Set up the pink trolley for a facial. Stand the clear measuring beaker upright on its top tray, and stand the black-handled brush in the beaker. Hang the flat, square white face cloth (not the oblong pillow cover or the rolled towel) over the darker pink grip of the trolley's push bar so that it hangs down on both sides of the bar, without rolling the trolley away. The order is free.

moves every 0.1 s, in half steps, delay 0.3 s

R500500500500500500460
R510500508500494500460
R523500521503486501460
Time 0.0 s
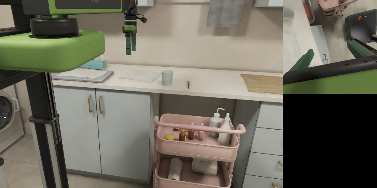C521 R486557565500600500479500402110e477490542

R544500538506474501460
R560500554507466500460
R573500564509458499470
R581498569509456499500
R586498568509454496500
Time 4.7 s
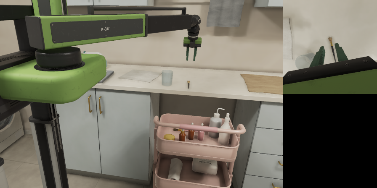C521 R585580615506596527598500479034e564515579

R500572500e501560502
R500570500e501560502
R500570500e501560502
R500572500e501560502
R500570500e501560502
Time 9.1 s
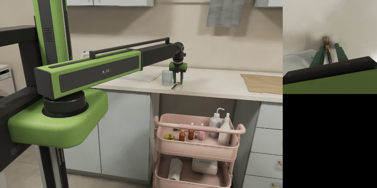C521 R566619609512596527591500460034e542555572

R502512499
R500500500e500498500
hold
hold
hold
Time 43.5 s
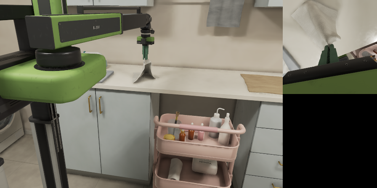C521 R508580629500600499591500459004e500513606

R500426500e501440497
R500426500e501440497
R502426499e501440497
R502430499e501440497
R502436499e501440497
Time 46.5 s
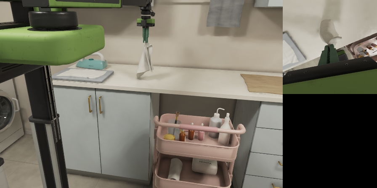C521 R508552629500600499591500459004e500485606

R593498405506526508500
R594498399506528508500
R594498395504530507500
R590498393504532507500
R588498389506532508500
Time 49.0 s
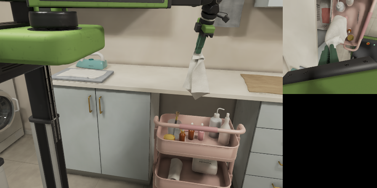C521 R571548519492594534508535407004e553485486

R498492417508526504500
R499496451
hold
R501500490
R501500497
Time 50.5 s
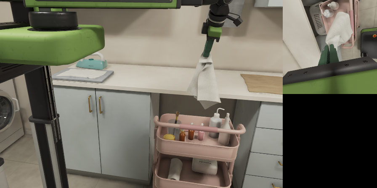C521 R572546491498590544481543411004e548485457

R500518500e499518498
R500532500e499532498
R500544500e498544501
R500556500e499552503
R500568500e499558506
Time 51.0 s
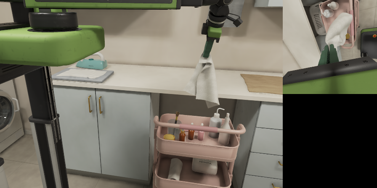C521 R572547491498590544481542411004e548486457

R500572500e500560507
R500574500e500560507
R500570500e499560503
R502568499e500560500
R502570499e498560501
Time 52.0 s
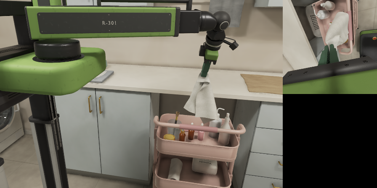C521 R572570491498591542481541411004e548509457

R500568500e498560501
R500568500e498560501
R500570500e498560501
R500570500e498560501
R500568500e498560501
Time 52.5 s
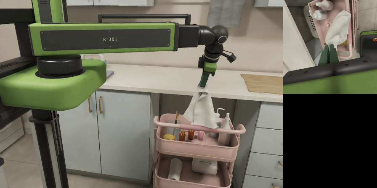C521 R572583491498591542481541411004e548522458

R500566500e499560498
R500562500e499560496
R502554499e500558493
R500540500e498544494
R500524500e499526496
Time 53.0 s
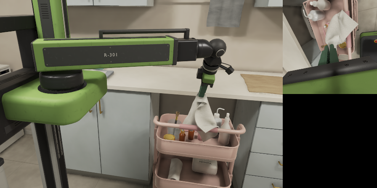C521 R572595491498591542481541411004e548534457

hold
hold
hold
hold
hold
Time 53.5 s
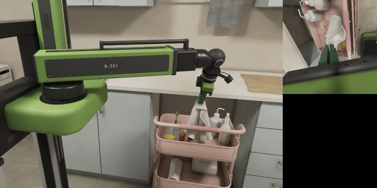C521 R572603491498590544481543411004e548542457

hold
hold
hold
hold
R498500479
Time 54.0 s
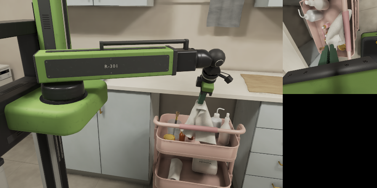C521 R572603491498590544481543411004e548542457

R496500457
R490500430
R485500412
R480502401
R477502400
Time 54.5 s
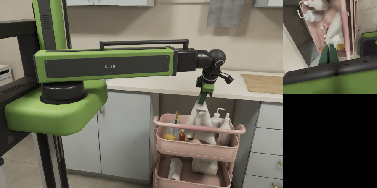C521 R571603489498590544481543411004e548542455

R478502416
R483500437
R489500462
hold
hold
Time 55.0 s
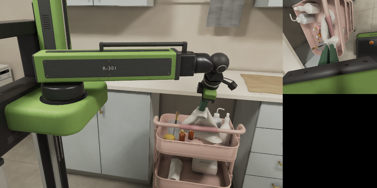C521 R568603471498590544481543412004e544543439

hold
R500500500
hold
hold
hold
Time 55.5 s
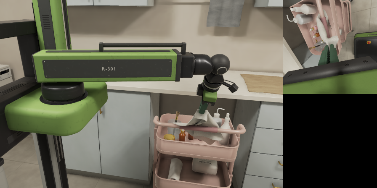C521 R566603466498590544481543412004e542543435

R500500500500502500500
hold
R500502500
R500508500e498508501
R500522500e500520500
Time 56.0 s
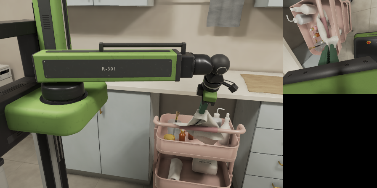C521 R566603466498590544481543411004e542543435

R500536500e501536502
R500550500e499548503
R500562500e501556504
R500574500e499560510
R500574500500500500500e499560510
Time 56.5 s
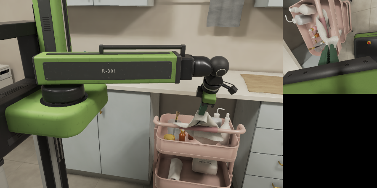C521 R566606466499590543481542412004e542545436

R500572500e501560504
R502568499e501560502
R502570499e501560502
R500570500e501560502
R500568500e498560501
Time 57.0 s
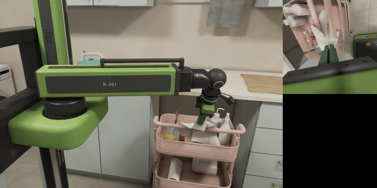C521 R566618466499591542481541411004e542557437

R500570500e498560501
R500568500e500560500
R500568500e500560500
R500570500e500560500
R500570500e501560502
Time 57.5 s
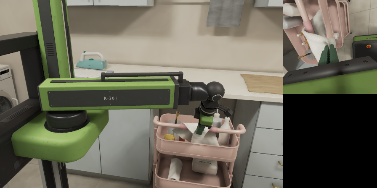C521 R566631466499591542481541411004e542570437

R500570500e500560500
R500568500e500560500
R502560499e499560496
R502550499e500554493
R500534500e500536493
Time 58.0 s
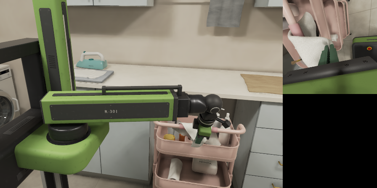C521 R566643466499591542481541411004e542582437

hold
hold
hold
hold
hold
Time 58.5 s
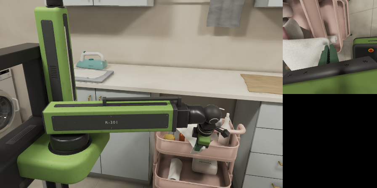C521 R566652466499590543481542411004e542592436

hold
hold
hold
hold
hold
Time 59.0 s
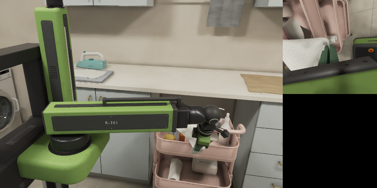C521 R566652466499590543481542411004e542592436

hold
hold
hold
hold
hold
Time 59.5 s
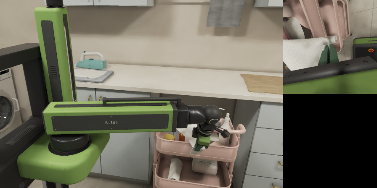C521 R566652466499590543481542411004e542592436

hold
hold
hold
hold
hold
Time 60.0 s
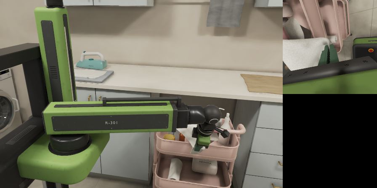C521 R566652466499590543481542411004e542592436

hold
hold
hold
R500502500
R500510500e500510500
R502518499e500518500
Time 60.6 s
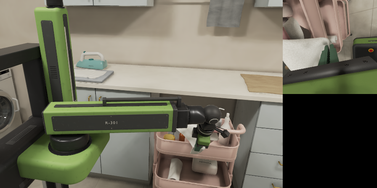C521 R566652466499590543481542411004e542592436

R502518499e500518500
hold
hold
hold
hold
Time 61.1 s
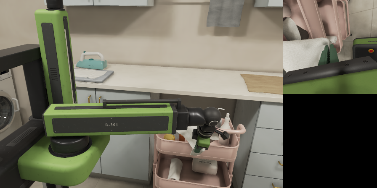C521 R566655466499590543481542411004e542594436

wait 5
R500500500500500500518
hold
hold
hold
R499500498
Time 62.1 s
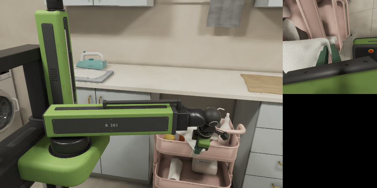C521 R566655466499590543481542411019e542595436

R496498483502500499500
R494496461504500499517
R489494436507500500500
R485492416507500500534
R482490407509500499500
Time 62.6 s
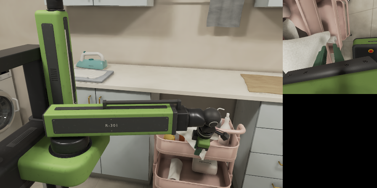C521 R566655465499590544481543412022e542595435

R478490404509500499523
R480490419508500497500
R484494439506500498500
R490496463
hold
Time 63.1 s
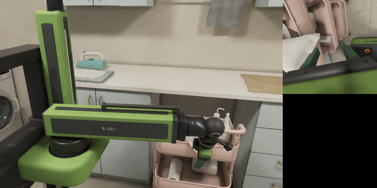C521 R563653448500587549481548414075e539595420

R497500492
hold
hold
hold
hold
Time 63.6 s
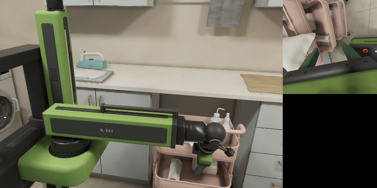C521 R561652442500586551482550415075e536595412

hold
hold
hold
hold
hold
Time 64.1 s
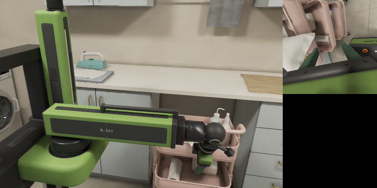C521 R561652442500586551482550415075e536595412

hold
hold
hold
hold
hold
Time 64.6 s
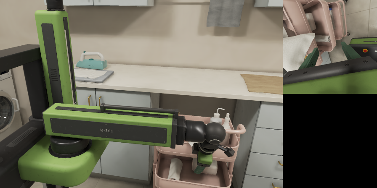C521 R561652442500586551482550415075e536595412

done
